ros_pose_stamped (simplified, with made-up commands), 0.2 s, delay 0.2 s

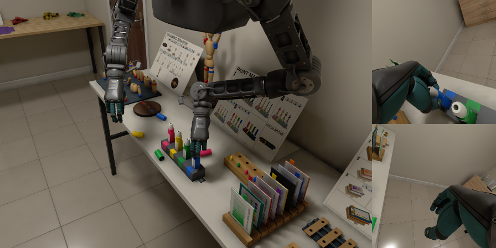R 241 -141 1022, -1 0 -100, 71 70 0, 40, tips 15 19 125, 23 74 125, 6 75 125, -10 40 66. L 81 111 914, 0 1 -100, -72 -69 0, 19, tips 16 -29 124, 24 -63 125, 6 -63 125, -10 -41 60. Base. Camera 683 706 1585, -57 -62 -54, -74 67 1
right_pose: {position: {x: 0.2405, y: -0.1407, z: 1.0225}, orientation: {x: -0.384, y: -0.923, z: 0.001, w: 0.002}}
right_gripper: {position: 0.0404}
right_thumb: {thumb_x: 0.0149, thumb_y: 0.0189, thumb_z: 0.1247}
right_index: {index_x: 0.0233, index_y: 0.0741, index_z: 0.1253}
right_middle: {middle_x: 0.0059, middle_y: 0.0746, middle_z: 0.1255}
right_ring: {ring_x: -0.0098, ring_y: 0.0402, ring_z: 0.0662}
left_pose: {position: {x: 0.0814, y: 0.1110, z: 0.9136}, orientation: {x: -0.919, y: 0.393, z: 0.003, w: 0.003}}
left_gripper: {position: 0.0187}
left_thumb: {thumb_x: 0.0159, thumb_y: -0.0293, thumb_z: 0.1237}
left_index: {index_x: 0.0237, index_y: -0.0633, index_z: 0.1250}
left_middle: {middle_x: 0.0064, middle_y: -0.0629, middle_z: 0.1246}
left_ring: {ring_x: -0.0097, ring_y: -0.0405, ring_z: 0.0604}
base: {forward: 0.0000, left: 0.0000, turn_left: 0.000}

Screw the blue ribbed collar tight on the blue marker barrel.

right_pose: {position: {x: 0.2410, y: -0.1407, z: 1.0224}, orientation: {x: -0.384, y: -0.923, z: 0.001, w: 0.002}}
right_gripper: {position: 0.0406}
right_thumb: {thumb_x: 0.0148, thumb_y: 0.0190, thumb_z: 0.1247}
right_index: {index_x: 0.0233, index_y: 0.0742, index_z: 0.1253}
left_pose: {position: {x: 0.0806, y: 0.1115, z: 0.9122}, orientation: {x: -0.675, y: 0.738, z: 0.000, w: 0.002}}
left_gripper: {position: 0.0033}
left_thumb: {thumb_x: 0.0159, thumb_y: -0.0445, thumb_z: 0.1196}
left_index: {index_x: 0.0227, index_y: -0.0553, index_z: 0.1230}
left_middle: {middle_x: 0.0055, middle_y: -0.0558, middle_z: 0.1226}
left_ring: {ring_x: -0.0097, ring_y: -0.0415, ring_z: 0.0568}
base: {forward: -0.0001, left: 0.0000, turn_left: 0.000}
